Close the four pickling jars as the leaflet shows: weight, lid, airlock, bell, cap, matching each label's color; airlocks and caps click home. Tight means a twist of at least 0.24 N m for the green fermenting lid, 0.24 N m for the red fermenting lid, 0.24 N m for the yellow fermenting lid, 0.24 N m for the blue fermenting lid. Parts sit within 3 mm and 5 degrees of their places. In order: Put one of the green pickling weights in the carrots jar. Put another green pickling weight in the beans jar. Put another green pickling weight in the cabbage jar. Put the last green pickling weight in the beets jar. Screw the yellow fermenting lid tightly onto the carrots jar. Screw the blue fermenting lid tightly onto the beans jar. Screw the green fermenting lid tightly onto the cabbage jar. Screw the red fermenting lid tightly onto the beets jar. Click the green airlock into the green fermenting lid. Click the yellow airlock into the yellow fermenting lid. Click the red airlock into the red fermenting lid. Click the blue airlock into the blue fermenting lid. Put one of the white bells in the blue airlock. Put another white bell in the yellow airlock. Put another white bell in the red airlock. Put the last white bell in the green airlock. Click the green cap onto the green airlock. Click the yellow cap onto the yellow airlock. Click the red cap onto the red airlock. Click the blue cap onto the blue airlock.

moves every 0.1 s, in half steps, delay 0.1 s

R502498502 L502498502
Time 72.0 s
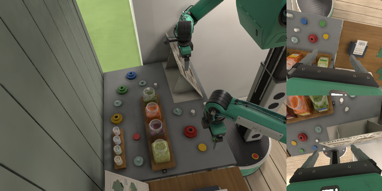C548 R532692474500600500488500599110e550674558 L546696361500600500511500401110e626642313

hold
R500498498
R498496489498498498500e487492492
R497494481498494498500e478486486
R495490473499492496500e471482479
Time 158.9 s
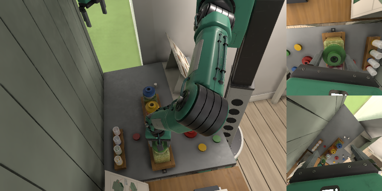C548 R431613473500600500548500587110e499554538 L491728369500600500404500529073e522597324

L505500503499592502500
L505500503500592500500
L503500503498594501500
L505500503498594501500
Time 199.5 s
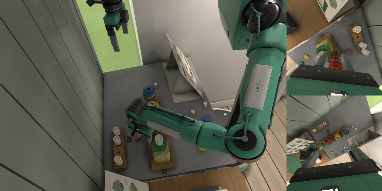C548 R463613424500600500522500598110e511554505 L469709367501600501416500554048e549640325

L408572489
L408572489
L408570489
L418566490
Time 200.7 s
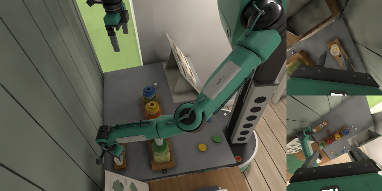C548 R464613424500600500522500598110e511554506 L435739362500600500416500554048e523652356

L498532506
L500540504
L502538504
L504530502
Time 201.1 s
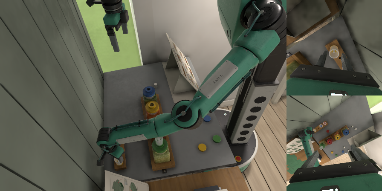C548 R463613424500600500522500598110e511554506 L434746363500600500416500554048e520654363

L504518502
L504506502
hold
hold
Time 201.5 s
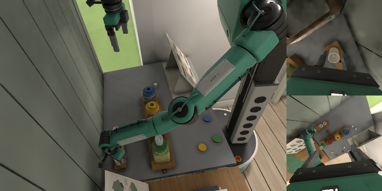C548 R464613424500600500522500598110e511554505 L434750363500600500416500554048e519655366

hold
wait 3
L506494502
hold
hold
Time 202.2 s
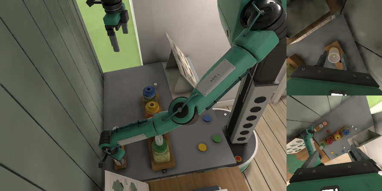C548 R464613424500600500522500598110e511554505 L434750363500600500416500554048e519655365

hold
L504496504498500500460
L504496504498500500460
L504494504500500500460
L504494502
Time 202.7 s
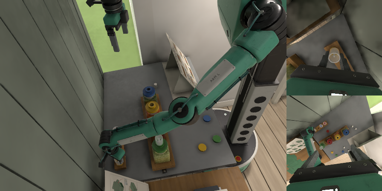C548 R464613424500600500522500598110e511554506 L434750363500600499416501554035e519655366

L504484502
L504466502
L512448512e515484456
L525436533e530484443
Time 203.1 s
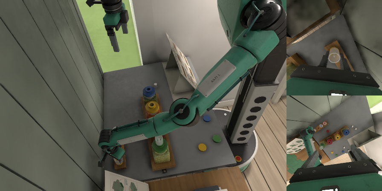C548 R464613424500600500522500598110e511554505 L434746363500600499416500554035e522654359

L540434553e534490445
L552438570e533492453
L560446582
L562450586
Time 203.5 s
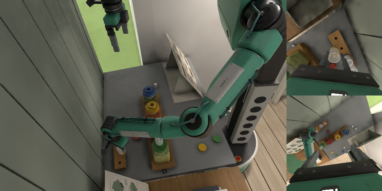C548 R464613424500600500522500598110e511554506 L443733375499600499416500554035e530652347

L563454588
L564454586
L564454586
L564456586
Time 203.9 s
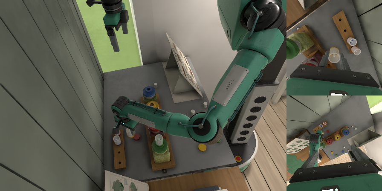C548 R464613424500600500522500598110e511554505 L456722393499600499416500554035e534652343

L563456588
L563456590
L563456590
L563456588
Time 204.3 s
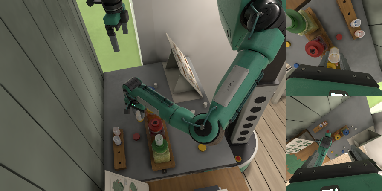C548 R464613424500600500522500598110e511554505 L470713412499600500416500554035e534653344

L558458582500502500500
L550464570
L537480549
L519504525
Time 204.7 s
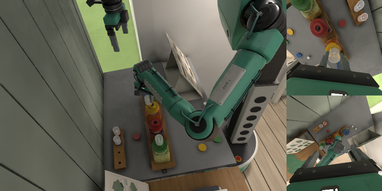C548 R464613424500600500522500598110e511554505 L481705428499600500416499555035e531656349

L508514508
L504508504
hold
hold
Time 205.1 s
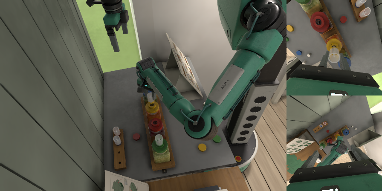C548 R464613424500600500522500598110e511555505 L483707429499600500416500554035e531657350

hold
hold
hold
L500500500
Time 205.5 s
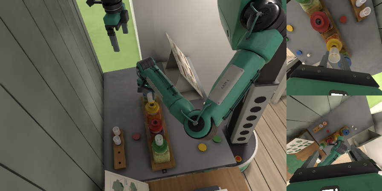C548 R464613424500600500522500598110e511554505 L483707429499600500416500555035e531657350

hold
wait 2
L502500500
L504504500
L504508500
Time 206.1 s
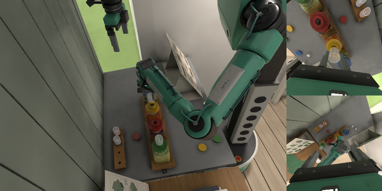C548 R464613424500600500522500598110e511554505 L482708429499600500416500555035e532657350

L502510500
L502510502
L502510502
L502506502
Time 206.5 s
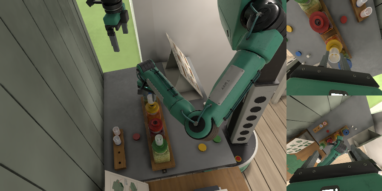C548 R464613424500600500522500598110e511554505 L483710429500600500416500555035e532658350

hold
hold
L502508502
L502518502
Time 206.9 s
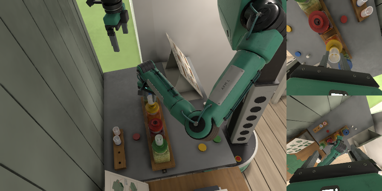C548 R464613424500600500522500598110e511554505 L483711429499600500416500555035e532658350

L502522502500500500500
L502520502
L502516502
L502520502
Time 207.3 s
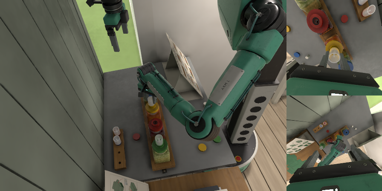C548 R464613424500600500522500598110e511554505 L483714429500600500416500555035e533659351

hold
hold
L502510502
L502502502
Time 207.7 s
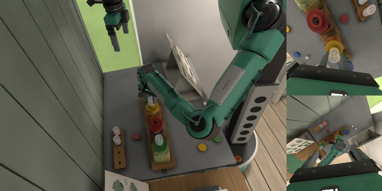C548 R464613424500600500522500598110e511555505 L483715429500600500416500554035e533659351

L502498502
L502494502
hold
hold
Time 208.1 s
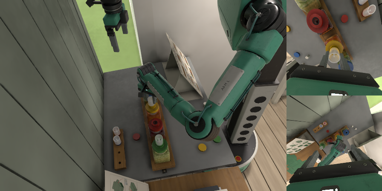C548 R463613424500600500522500598110e511555505 L483715429500600500416500554035e533659350

hold
hold
L502498502
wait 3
L502498502500500500513
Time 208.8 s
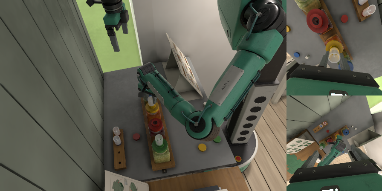C548 R464613424500600500522500598110e511554505 L483715429500600500416500554035e533659350

hold
hold
hold
L504496502
L504480502
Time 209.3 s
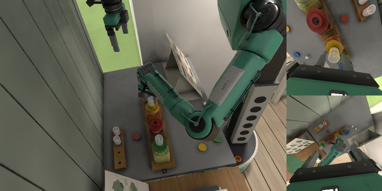C548 R464613424500600500522500598110e511554505 L483714429500600500416500554048e533659350

L500458502
L482448493
L458452483
L433486474
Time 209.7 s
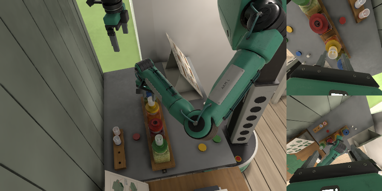C548 R464613424500600500522500598110e511554505 L480706428500600500416500555048e531656350

L413526465
L407550463
L407558461
L411562463
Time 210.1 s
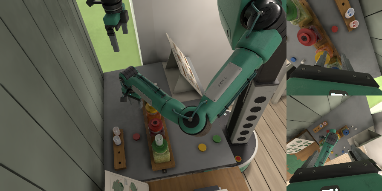C548 R463613424500600500522500598110e511554505 L458714419501600500416501555048e525654355

L411562463
L411562463
L411562463
L421556468
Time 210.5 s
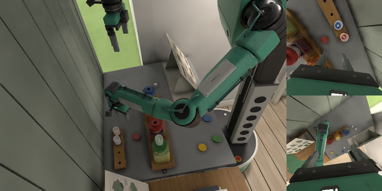C548 R464613424500600500522500598110e511554505 L438728411501600500416501555048e518655367

L437546474
L460536485
L486530494
L500518498
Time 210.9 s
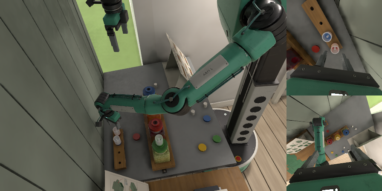C548 R463613424500600500522500598110e511554505 L428737407501600500416501555048e513654377

hold
hold
hold
L502516506
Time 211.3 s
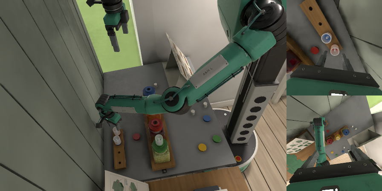C548 R464613424500600500522500598110e511554505 L428738406500600500416500555048e513655378

L500534506
L502542506
L504538502
L506530500
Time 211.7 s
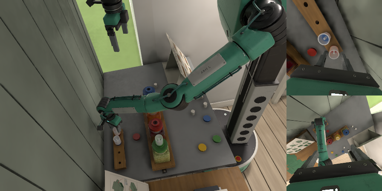C548 R464613424500600500522500598110e511554505 L428747407500600500416500555048e512657386

L504518500
L504508502
hold
hold
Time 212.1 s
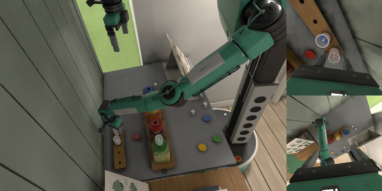C548 R464613424500600500522500598110e511554505 L427750407500600500416500555048e511657389

hold
hold
hold
L506494500
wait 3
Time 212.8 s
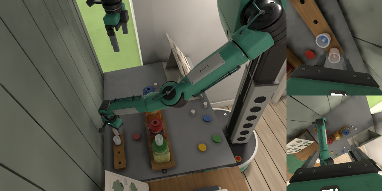C548 R464613424500600500522500598110e511554505 L428750407500600500416500555048e512657388

L504494502500500500460
L504494502500500500460
L504496502500500500460
hold
hold
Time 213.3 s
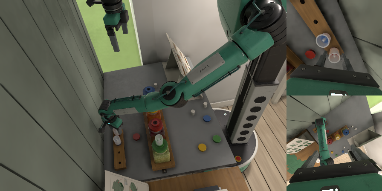C548 R464613424500600500522500598110e511554505 L428750407500600500416500555048e512657388

L504496502500500502460
L506496502500500502490
L506496500500500500490
L504484502500500500490
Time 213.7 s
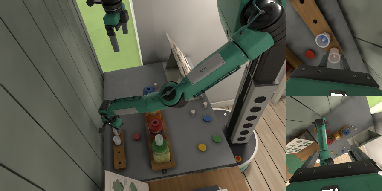C548 R464613424500600500522500598110e511554505 L428750407500600500416500555035e512657388

L502462504
L518446501
L546440495e527496415
L570436492
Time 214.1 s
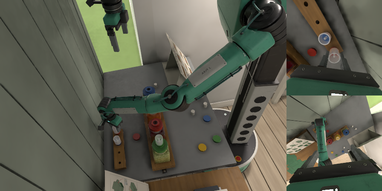C548 R463613424500600500522500598110e511554505 L430742407499600499416500555035e516657374

L588430491
L598426489
L600426491
L598424491
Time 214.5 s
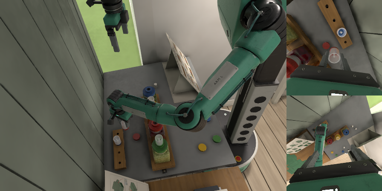C548 R464613424500600500522500598110e511554505 L449727404498600500416499555035e529655351

L598424491
L600426491
L602428491
L598436489500498498500
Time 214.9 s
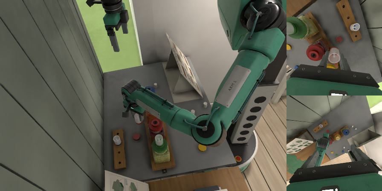C548 R464613424500600500522500598110e511554505 L470711402498600500416499555035e540649336

L588456491
L566478494
L534506499
L510520502
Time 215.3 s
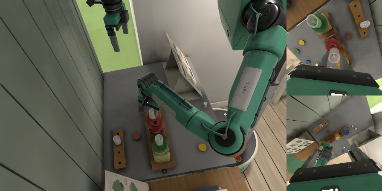C548 R464613424500600500522500598110e511554505 L486703400499600500416499554035e547646329

hold
L502502502
hold
hold
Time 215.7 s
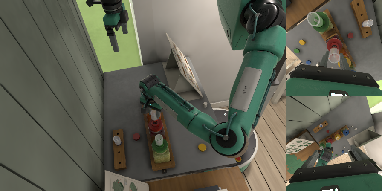C548 R463613424500600500522500598110e511554505 L487707400500600500416500554035e548646329

L502504500
L498510498
L498512498
L500510500
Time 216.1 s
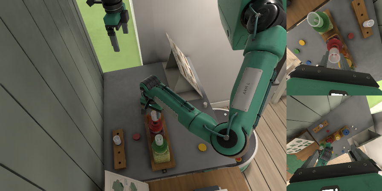C548 R464613424500600500522500598110e511554505 L487708399500600500416500554035e549647329

L502510502
L504510502
L504506502
hold
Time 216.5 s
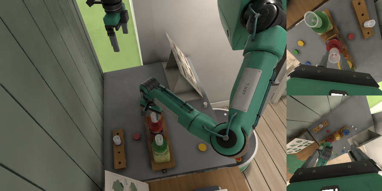C548 R464613424500600500522500598110e511554505 L487711399500600500416500554035e549648329

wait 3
L502498502
L500500502
hold
L502498502
